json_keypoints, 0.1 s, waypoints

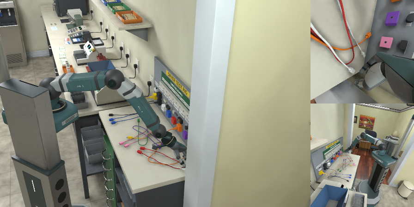R 305 -662 864, -36 -65 -67, 93 -24 -26, 12, tips 15 28 124, 15 66 125, 6 44 74. Base. Camera -946 -1194 2007, 75 44 -50, 50 -86 0
{"arm": {"points": [348.0, -583.7, 944.1, 290.4, -658.2, 868.1, 320.1, -665.8, 859.7], "thumb": [14.9, 27.8, 124.0], "index": [15.2, 65.6, 125.2], "middle": [6.1, 43.8, 74.4]}, "base": [0.0, 0.0, 0.000]}

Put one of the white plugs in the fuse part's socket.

{"arm": {"points": [350.8, -579.0, 930.9, 291.2, -652.0, 854.6, 323.4, -660.7, 845.6], "thumb": [14.9, 25.8, 124.0], "index": [15.1, 66.8, 125.2], "middle": [6.1, 44.0, 73.5]}}
